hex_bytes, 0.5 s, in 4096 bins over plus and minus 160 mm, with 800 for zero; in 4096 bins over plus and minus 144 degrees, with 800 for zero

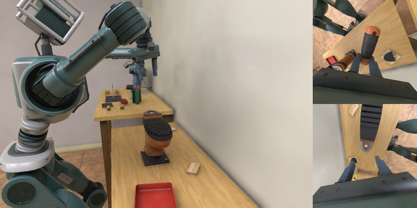R -38 79 881, 6 97 22, -84 17 -52, 60. L -119 175 1177, -9 95 -31, 54 31 78, 25. Base. Camera 469, -1 23 97, 100 3 0

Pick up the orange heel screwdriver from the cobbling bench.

77C79378482A7B79F77364F261F80089480761EFF8800800800
